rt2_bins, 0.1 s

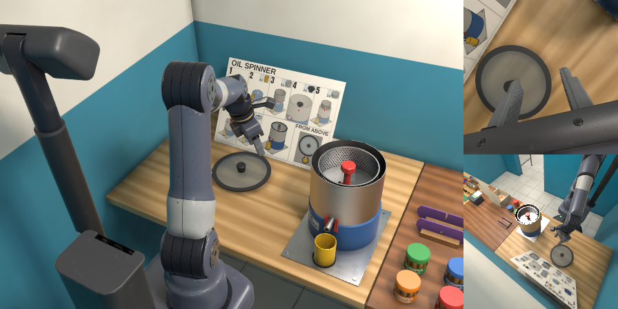R 510 78 172, 21 -17 -96, -59 -80 1, 50. Base. Camera -459 -487 1065, 64 43 -63, 51 -86 -7

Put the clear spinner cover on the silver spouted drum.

0 129 137 121 127 127 142 139 128 128 128
